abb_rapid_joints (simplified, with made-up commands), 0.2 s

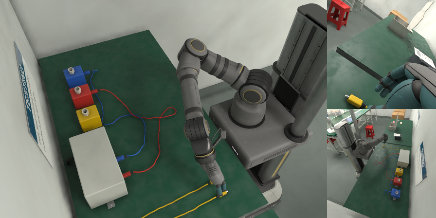R joints -132 -68 -85 120 -48 50 -17, 342 238 75, -19 2 -98, 12 99 0, 24, tips 12 21 104, 18 57 105, 3 58 105. Torso joints 461. Base. Camera 653 538 940, -25 -59 -77, -92 40 -1
MoveAbsJ [-131.8,-68.3,-85.4,119.8,-48.1,49.6,-17.1], v10, fine, tool0;
g_MoveTo 24.0;
Set_thumb [12.3,20.9,104.3];
Set_index [17.7,57.4,105.1];
Set_middle [3.4,57.6,105.0];
Set_torso [461.0];
Set_base [0.0,0.0,0.0];

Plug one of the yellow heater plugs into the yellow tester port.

MoveAbsJ [-136.6,-68.6,-88.1,116.8,-43.5,52.1,-27.8], v100, fine, tool0;
g_MoveTo 24.3;
Set_thumb [12.2,20.7,104.3];
Set_middle [3.4,57.5,105.0];
Set_base [0.1,0.0,0.0];
